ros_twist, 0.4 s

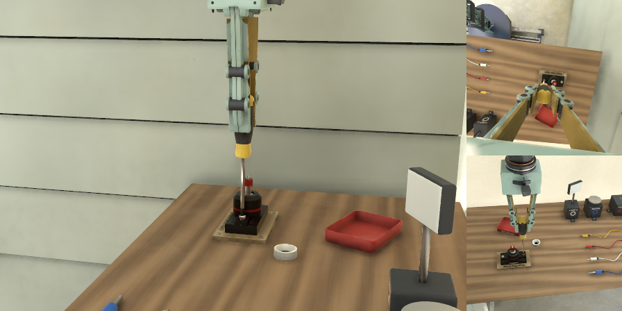R 689 -426 1058, 1 0 -100, 100 -2 1, 30. Camera -237 -620 1234, 94 21 -25, 22 -98 0

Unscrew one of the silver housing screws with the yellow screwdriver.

twist: {linear: {x: 0.000, y: 0.001, z: 0.000}, angular: {x: -0.01, y: 0.02, z: 1.52}}
gripper: {position: 0.021}
